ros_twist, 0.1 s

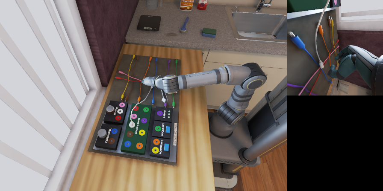R 481 -73 965, -10 -66 -74, 99 -15 1, 11, tips 14 23 90, 15 56 92, 5 37 62. Base. Camera 436 521 1623, 9 -61 -79, -99 -14 -1

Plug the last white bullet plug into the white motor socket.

twist: {linear: {x: -0.003, y: 0.000, z: -0.060}, angular: {x: 0.03, y: -0.05, z: -0.10}}
gripper: {position: 0.010}
thumb: {thumb_x: 0.000, thumb_y: 0.000, thumb_z: 0.000}
index: {index_x: 0.000, index_y: 0.000, index_z: 0.000}
middle: {middle_x: 0.000, middle_y: 0.000, middle_z: 0.000}
cmd_vel: {linear: {x: 0.000, y: 0.000}, angular: {z: 0.00}}
